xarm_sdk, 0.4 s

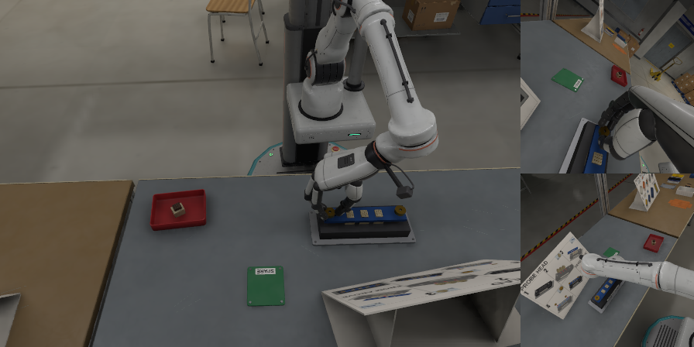R 625 -88 85, 1 -1 -100, -22 -98 0, 17, tips 19 46 176, 35 82 178, 9 86 178, -15 61 80, -31 59 72. Base. Camera 1148 -279 840, -66 2 -75, 7 100 -4
arm.set_servo_cartesian([625.2, -88.1, 84.9, 179.7, -0.4, -12.7])
arm.set_gripper_position(104)
arm.move_thumb(18.9, 46.4, 176.0)
arm.move_index(35.3, 82.4, 178.1)
arm.move_middle(8.8, 86.2, 177.8)
arm.move_ring(-14.7, 60.9, 79.7)
arm.move_little(-31.2, 59.2, 72.4)
base.move(0.0, 0.0, 0.0)

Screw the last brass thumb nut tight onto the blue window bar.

arm.set_servo_cartesian([625.1, -88.5, 89.9, 179.8, -0.3, -12.9])
arm.set_gripper_position(190)
arm.move_thumb(20.0, 38.1, 176.1)
arm.move_index(35.5, 93.0, 178.3)
arm.move_middle(8.7, 94.1, 178.0)
arm.move_ring(-14.7, 59.9, 81.7)
arm.move_little(-31.2, 58.2, 74.3)
base.move(0.2, 0.0, 0.0)
